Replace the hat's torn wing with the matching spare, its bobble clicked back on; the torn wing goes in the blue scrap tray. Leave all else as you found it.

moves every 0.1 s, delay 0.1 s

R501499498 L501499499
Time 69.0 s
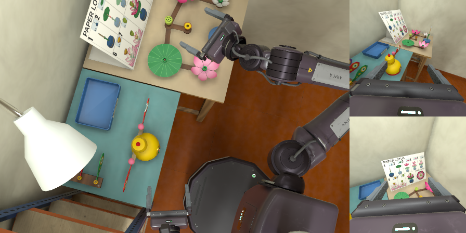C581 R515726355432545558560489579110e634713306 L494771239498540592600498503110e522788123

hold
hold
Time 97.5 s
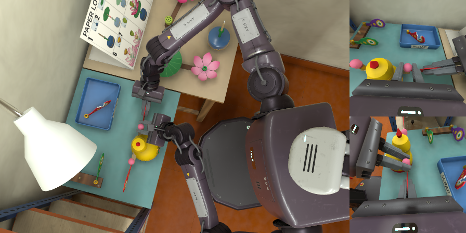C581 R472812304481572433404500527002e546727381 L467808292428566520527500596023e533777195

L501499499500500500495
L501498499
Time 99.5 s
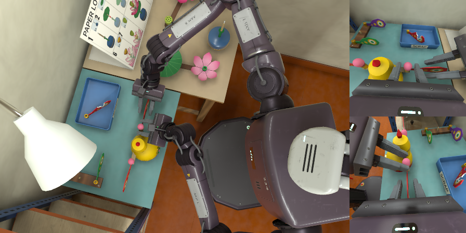C581 R472810306481572433404500527030e548726382 L469806292428567520527500596036e534778194

R507464522 L524467493
R507461521 L522463494
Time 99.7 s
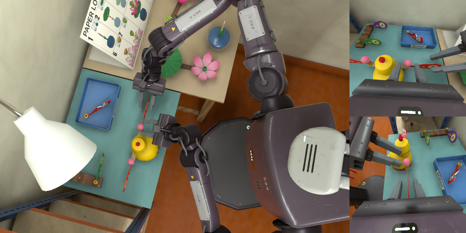C581 R474803311481572433404500528030e552724383 L473800290428567520527500596036e534778192

R506462518 L518464495
R504470513 L513471496
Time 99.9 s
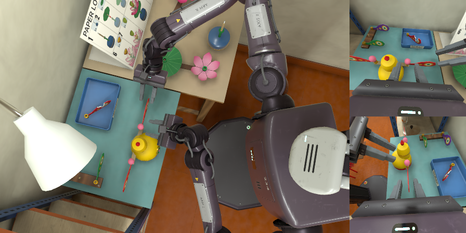C581 R475795316481572433404500528030e558721384 L478792289428567520527500596036e534778192

R503480509 L509481497
R502490504 L505490498
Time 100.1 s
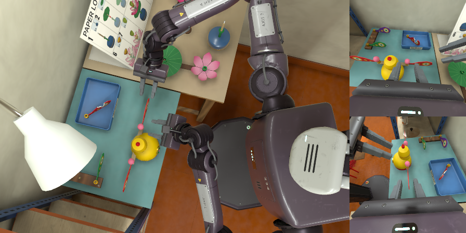C581 R476789318481572433404500528030e561719384 L480787288428567520527500596036e535779192

hold
hold
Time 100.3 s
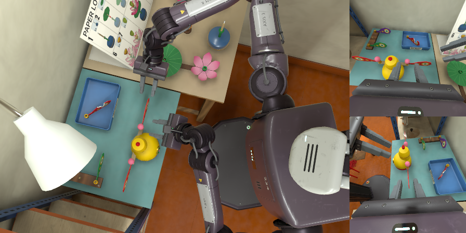C581 R476788319481572433404500527030e562719384 L481785288428567520527500596036e535779193

R501499499
hold
